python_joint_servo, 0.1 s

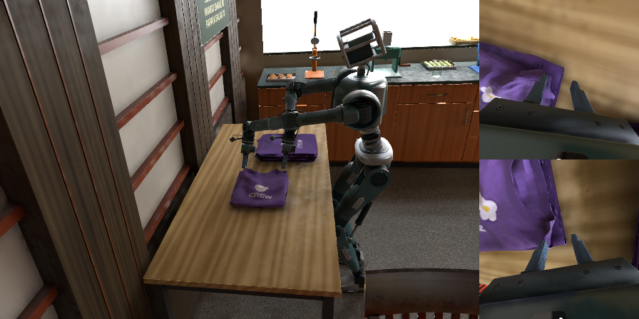R joints 85 1 -110 91 -107 54 -83, 403 126 852, 16 28 -95, 3 -96 -28, 46. L joints 85 5 -113 48 83 -75 47, 614 126 849, 15 29 -95, 2 -96 -29, 46. Torso joints 409. Base. Camera 287 1872 1811, 18 -87 -46, -98 -16 -7
right.servo_j([1.491, 0.014, -1.922, 1.586, -1.870, 0.945, -1.447])
right.gripper.move(0.046)
left.servo_j([1.478, 0.091, -1.968, 0.835, 1.447, -1.306, 0.827])
left.gripper.move(0.046)
torso.move(0.409)
base.move(0.000, 0.000, 0.000)

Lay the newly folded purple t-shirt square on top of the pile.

right.servo_j([1.529, -0.003, -1.908, 1.578, -1.800, 1.017, -1.477])
left.servo_j([1.503, 0.130, -1.933, 0.892, 1.478, -1.304, 0.827])
